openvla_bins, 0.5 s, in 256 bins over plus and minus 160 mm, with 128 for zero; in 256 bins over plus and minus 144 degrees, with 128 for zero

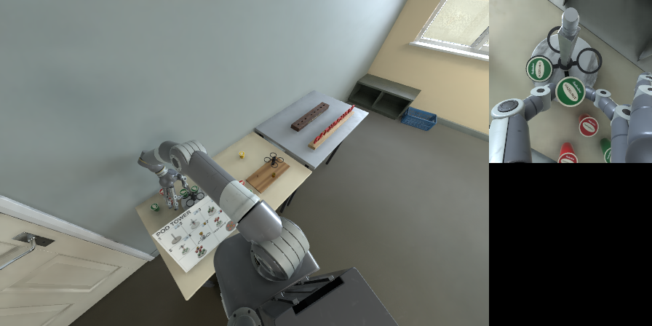R -376 176 992, 38 70 61, -29 71 -64, 36, tips 0 -31 176, 30 109 170, 0 28 178, -30 101 173. Base. Camera 1818, 0 -62 -78

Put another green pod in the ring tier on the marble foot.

128 134 136 128 128 128 34 128 126 128 128 128 128 128 130 129 128 128 128 128 128 128
